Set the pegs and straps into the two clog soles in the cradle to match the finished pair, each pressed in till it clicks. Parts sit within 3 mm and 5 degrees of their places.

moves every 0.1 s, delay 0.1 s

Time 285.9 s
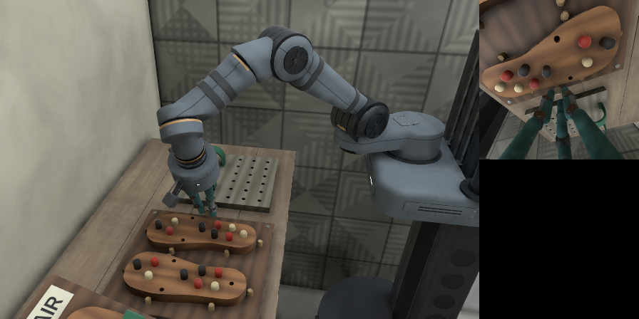C532 R480651436510595531403515484019e521557435

R499492498493500502500e506490517
R501487498497501500500
R504485490499508500500
R507486478499516500500
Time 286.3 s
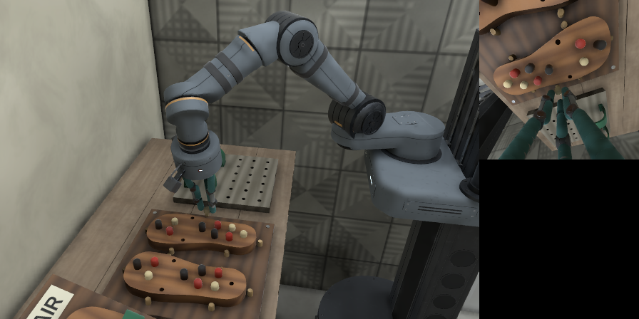C532 R480648435507597522402511483019e524552441

R511486464499526500500
R513486454499534500500
R515489447499539500500
R516494445500542499500
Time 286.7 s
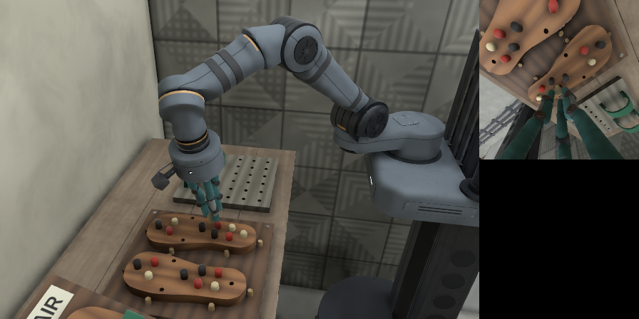C532 R484642421514598516402511519019e525553435

R516500447501541498500
R515505448501538497500
R514510452501531497500
R512514459501524497500
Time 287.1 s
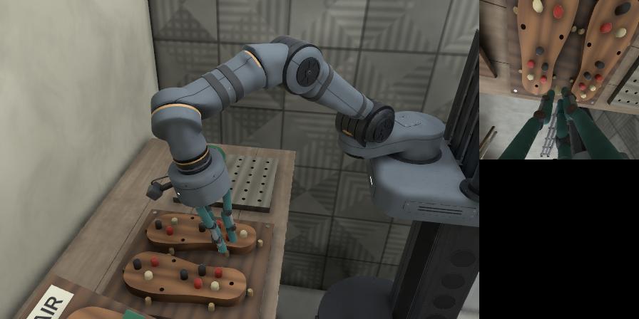C532 R492641395524597505435512575019e524559423

R509514469501516498500
R506511480500509499500
R503506490500504500500
hold
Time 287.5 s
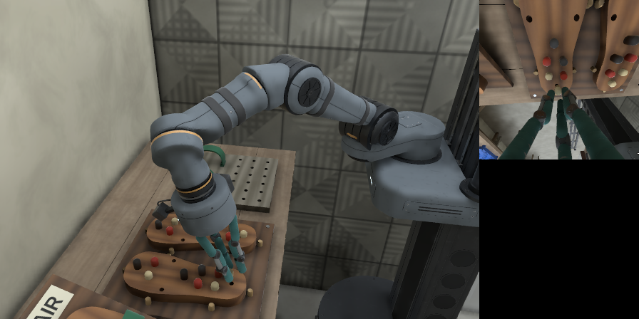C532 R495647383527596501453513587019e523565415

hold
hold
hold
R500503500499500496495
